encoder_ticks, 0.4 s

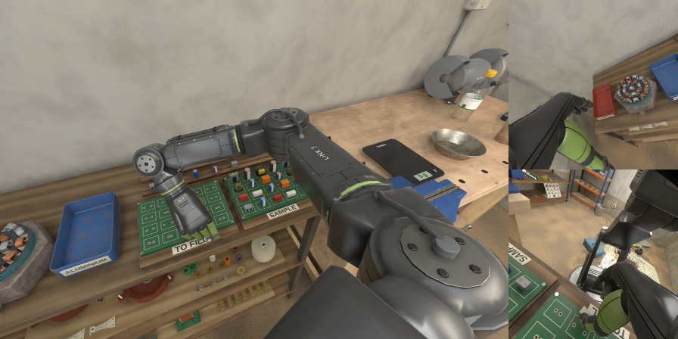R joints 82 29 -97 83 111 -106 -111, 398 -182 44, -3 -25 -97, -99 15 -1, 29, tips 15 17 124, 15 78 125, 6 44 74, -10 40 66, -21 39 60. L joints -10 118 26 105 103 -63 29, 462 372 329, 0 0 -100, -100 0 0, 96, tips 15 12 123, 21 -106 124, 4 -106 125, -13 -107 122, -28 -104 102. Torso joints 440. Base. Head -42 43. Camera 85 -54 552, 54 -48 -69, -66 -75 0
2977,2382,947,2988,3313,841,785,29,15,17,124,15,78,125,6,44,74,-10,40,66,-21,39,60,1933,3389,2346,3244,3224,1337,2378,96,15,12,123,21,-106,124,4,-106,125,-13,-107,122,-28,-104,102,440,0,0,2048,1576,2541

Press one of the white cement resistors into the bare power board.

3120,2210,686,3073,3233,858,614,29,16,17,124,15,78,125,7,44,74,-10,41,66,-21,39,60,1934,3390,2347,3244,3225,1336,2378,96,15,12,123,21,-106,124,4,-106,125,-13,-107,122,-28,-104,102,440,0,0,2048,1576,2540
